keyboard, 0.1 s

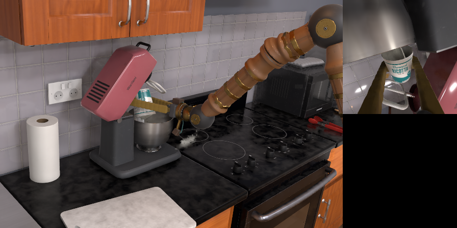R -96 555 1553, -79 7 60, -61 -15 -78, 87. Camera 806, 3 36 93, 100 -8 0

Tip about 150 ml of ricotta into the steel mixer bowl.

> d20 f24 x11
